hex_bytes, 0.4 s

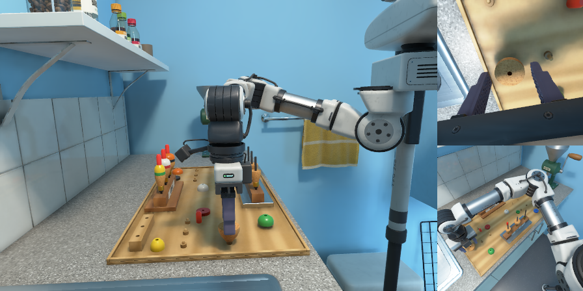R 11 243 502, 0 100 0, -2 0 100, 56. Base. Camera 299, -1 19 98, 100 3 0

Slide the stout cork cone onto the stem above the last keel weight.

8007FF8818008008007E2800800800
